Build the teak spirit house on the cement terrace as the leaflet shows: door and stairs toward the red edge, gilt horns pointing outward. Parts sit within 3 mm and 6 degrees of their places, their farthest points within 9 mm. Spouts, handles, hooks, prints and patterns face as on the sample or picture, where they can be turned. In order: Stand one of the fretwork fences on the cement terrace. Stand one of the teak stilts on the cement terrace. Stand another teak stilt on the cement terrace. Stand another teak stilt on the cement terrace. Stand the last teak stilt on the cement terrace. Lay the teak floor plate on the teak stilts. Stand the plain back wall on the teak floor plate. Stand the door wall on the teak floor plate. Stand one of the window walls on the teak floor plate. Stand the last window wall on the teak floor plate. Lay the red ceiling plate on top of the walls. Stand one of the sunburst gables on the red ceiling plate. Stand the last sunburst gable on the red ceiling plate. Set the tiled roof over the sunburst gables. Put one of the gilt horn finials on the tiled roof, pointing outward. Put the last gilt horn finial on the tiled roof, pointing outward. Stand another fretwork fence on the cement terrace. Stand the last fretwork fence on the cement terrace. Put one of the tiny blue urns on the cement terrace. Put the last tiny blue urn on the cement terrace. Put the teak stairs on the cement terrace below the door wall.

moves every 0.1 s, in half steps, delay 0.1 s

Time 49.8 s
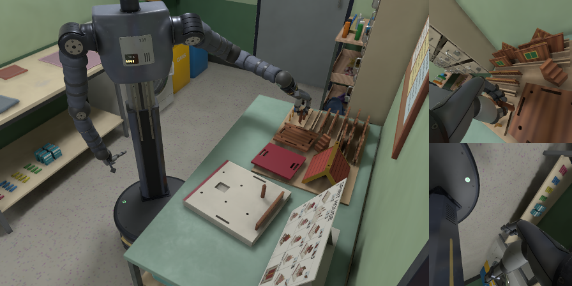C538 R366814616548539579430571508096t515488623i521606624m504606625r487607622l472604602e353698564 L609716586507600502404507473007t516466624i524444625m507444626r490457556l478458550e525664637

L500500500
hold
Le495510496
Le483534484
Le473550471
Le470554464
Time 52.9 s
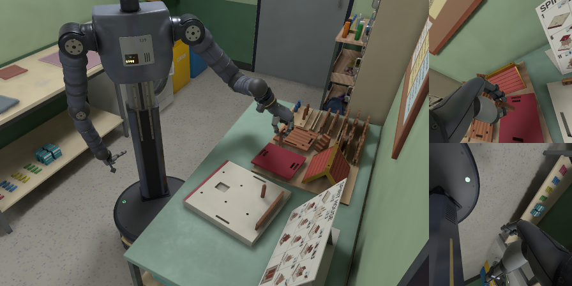C538 R366814616548539579430571508096t515488623i521606624m504606625r487607622l472604602e353698563 L568696514506600499402506521007t516466624i524444625m507444626r490457556l478458550e530681594

L449502409498516501500
L450506411500518500500m499511494
L448514412500518500500
L450524411498518501500
L452532414498518501500
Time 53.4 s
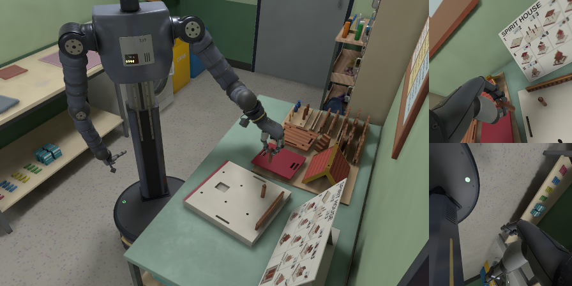C538 R366814616548539579430571508096t515488623i521606624m504606625r487607622l472604602e353698563 L556697491506600499407506535007t516466624i524444625m507444626r490457556l478458550e527682574

L454542418497518499500
L455550420497516499500
L457554423500516500500
L456556426500518500500
L458554430498516501500
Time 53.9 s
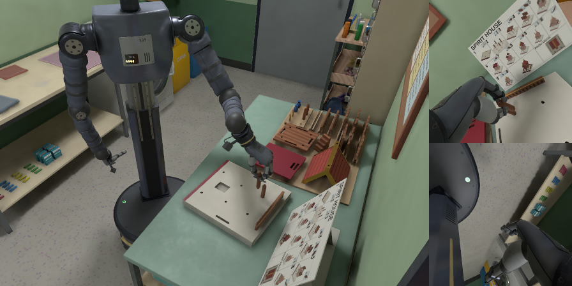C538 R366814616548539579430571508096t515488623i521606624m504606625r487607622l472604602e353698563 L542710466505600498414506551007t516466624i524444625m507444625r490457556l478458550e518682559

L463550436498514501500
L475536452498510501500
L485524472498506501500
L493512488
hold
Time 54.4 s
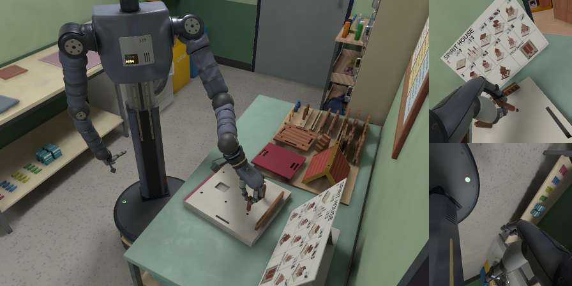C538 R366814616548539579430571508096t515488623i521606624m504606625r487607622l472604602e353698563 L533721451504600497421505561007t516466624i524444625m507444625r490457556l478458550e511681549

hold
L499506503503500496500
L498512501504500495500
L499516498505500497500
L500516500
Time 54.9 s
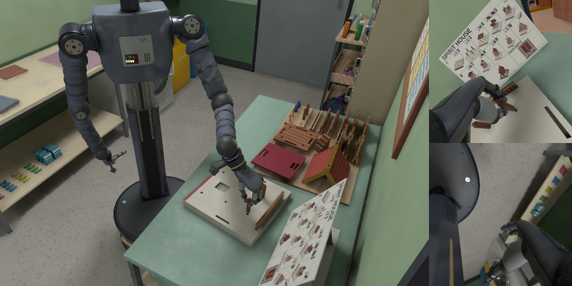C538 R366814616548539579430571508096t515488623i521606624m504606625r487607622l472604602e353698563 L533723451506600498421506561007t516466624i524444625m507444625r490457556l478458550e510681548

L501516502
L501516502
L499518503
L499526503
L501526502
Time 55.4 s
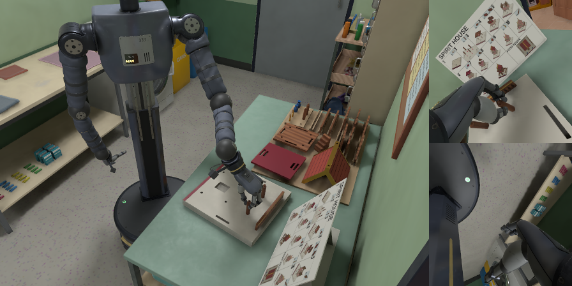C538 R366814616548539579430571508096t515488623i521606624m504606625r487607622l472604602e353698564 L533726451507600499421506561007t516466624i524444625m507444625r490457556l478458550e509681547

L501528502
hold
hold
L502516504
L502512504
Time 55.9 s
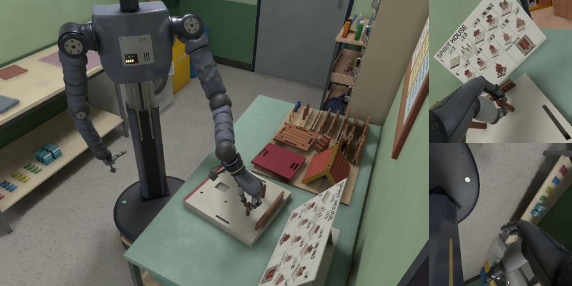C538 R366814616548539579430571508096t515488623i521606624m504606625r487607622l472604602e353698564 L533727450507600499421506561007t516466624i524444625m507444625r490457556l478458550e509681547

hold
L501512502
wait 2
L501508502t500491497i499503499m499506497
L501504502500500500500t500499500i500500501m500501500
L501502502t500502500i500498500m500499500
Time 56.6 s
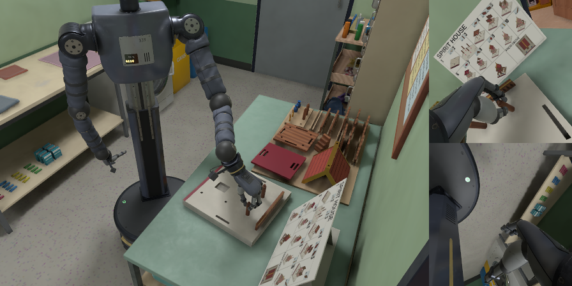C538 R366814616548539579430571508096t515488623i521606624m504606625r487607622l472604602e353698564 L533727450507600499421506561007t516467624i524444625m507444625r490457556l478458550e509681547

L501498502t500502500i500497500m500497500e508498502
L499486503t500503500i500496500m500496500
L501468502t500507500i500491500m500490500r500501502l500501501
L504442507t500509500i500489500m500488500r500504503l501502505
L510426519500498500500t500506500i499491500r500501505l500501504
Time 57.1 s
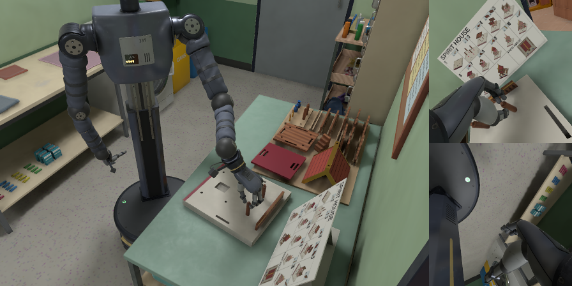C538 R366814616548539579430571508096t515488623i521606624m504606625r487607622l472604602e353698563 L533722451507600499421506561021t516472625i525437626m507436625r490458557l478459551e511681548

L529448550500490500500r500501503l501502504
L545482580500482500500r500499505l501501504
L553498594500480500500t499500500m499500500l501501504
L555502595500480500500r500499503
L554504593500480500500r500500502e532508578
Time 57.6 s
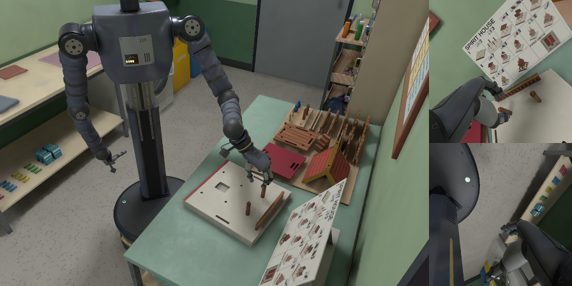C538 R366814616548539579430571508096t515488623i521606624m504606625r487607622l472604602e353698563 L543713469507600499414507551032t515477625i524430626m506429625r490459564l479461558e517683560

L552504593500480500500l500500501
L553502594500480500500
L553502594500482500500r500501501
L554502593500482500500
L554502593500480500500
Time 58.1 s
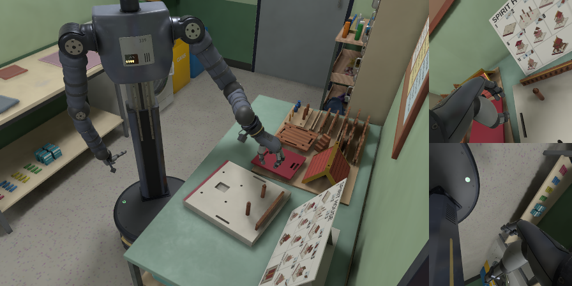C538 R366814616548539579430571508096t515488623i521606624m504606625r487607622l472604602e353698563 L558714495507600499406507534032t515477625i524430626m506429625r490459565l479461559e525685581

L552502593500480500500
L552504593502480499500e514484572
L553504594502480499500
L553502594500480500500
L553502594500480500500
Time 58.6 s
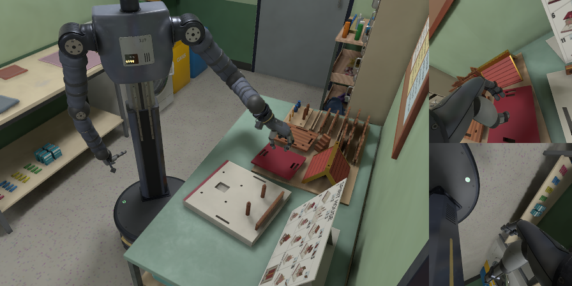C538 R366814616548539579430571508096t515488623i521606624m504606625r487607622l472604602e353698563 L572715521507600501402507516032t515477625i524430626m506429625r490460566l479461559e528681602

L552502593500482500500
L552502593500482500500
L552502593500480500500
L553502594500480500500
L553504594500480500500e490484546
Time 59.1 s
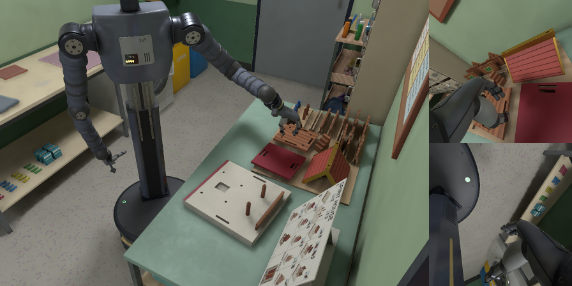C538 R366814616548539579430571508096t515488623i521606624m504606625r487607622l472604602e353698563 L587715547506600501400506498032t515477625i524430626m506429625r490460566l479461559e526678618

L553502594502480499500e492482540
L552502593502480499500e489486535
L552502593500480500500e489488531
L552502593499480498500
L553502594499482498500
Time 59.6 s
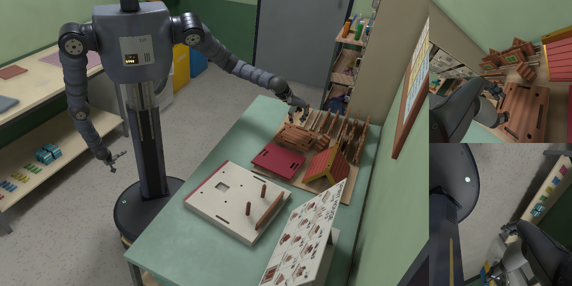C538 R366814616548539579430571508096t515488623i521606624m504606625r487607622l472604602e353698563 L601716572506600502402506479032t515477625i524430626m506429625r490460566l479461559e523674629

L553504594500482500500
L553502594502480499500
L553500592502480499500e508484511
L552502593500480500500e512482510
L552502593500480500500e514484504
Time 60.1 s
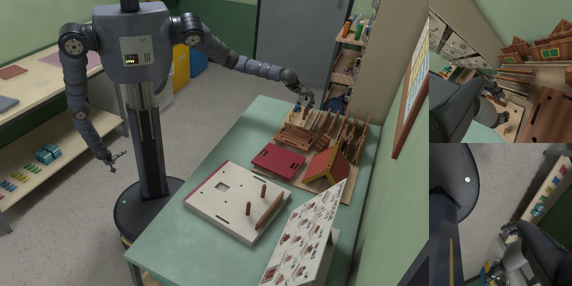C538 R366814616548539579430571508096t515488623i521606624m504606625r487607622l472604602e353698563 L616717598506600502408506462032t515477625i524430626m506429625r490460566l479461559e522671633

L549502587499482498500e516484500
L545502580501484497500
L532500560502488499500
L520500537500492500500
L509500518
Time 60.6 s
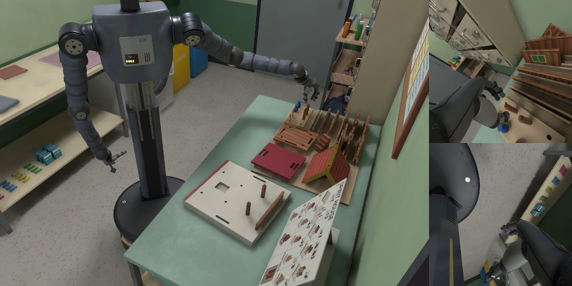C538 R366814616548539579430571508096t515488623i521606624m504606625r487607622l472604602e353698563 L627717619505600503414506449032t515477625i524430626m506429625r490460566l479461559e527666633

hold
hold
hold
L497512499502502499500
L497524499
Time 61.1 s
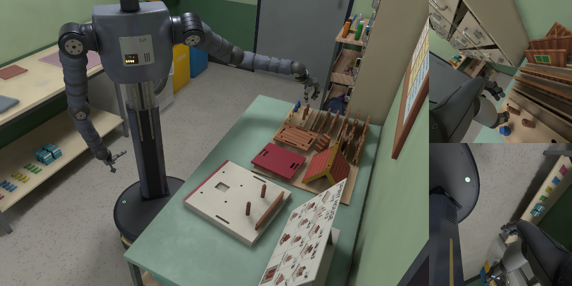C538 R366814616548539579430571508096t515488623i521606624m504606625r487607622l472604602e353698563 L628717620506600503415506448032t515477625i524430626m506429625r490460566l479461559e528666633

L498538501
L498546501501502502500
L498540501
L500528500
L500516500
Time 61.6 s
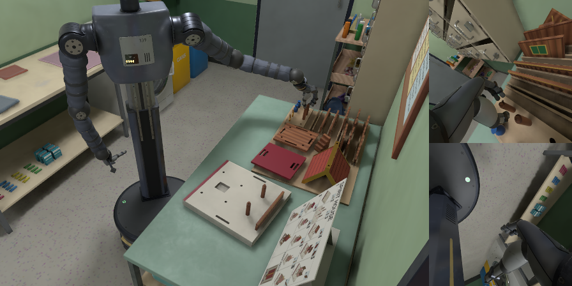C538 R366814616548539579430571508096t515488623i521606624m504606625r487607622l472604602e353698563 L628728621505600504414506450032t515477625i524430626m506429625r490460566l479461559e527668631

hold
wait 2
Lt500494500i500506500m500505500
hold
Lt500494500i500506500m500505500
Lt500495500i500506500m500505500
